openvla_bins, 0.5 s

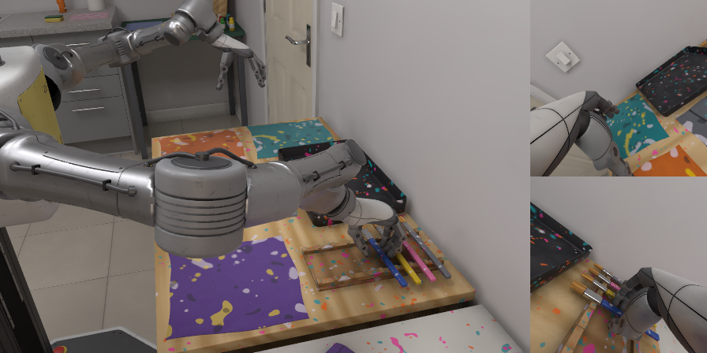R 226 145 941, 22 83 51, 96 -29 6, 22, tips 15 31 134, 25 69 135, 7 70 135, -11 70 131. L -71 -265 1326, 4 87 49, -97 14 -18, 104, tips 9 10 133, 25 -112 135, 7 -113 135, -11 -113 131. Base. Camera 1427, -4 -87 -49

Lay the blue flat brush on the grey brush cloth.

129 129 129 129 128 129 42 128 131 128 128 127 128 127 127 128 128 124 128 128 128 128 128 128 128 255 128 128 128 128 128 128 128 128 128 128 128 128 128 128 128
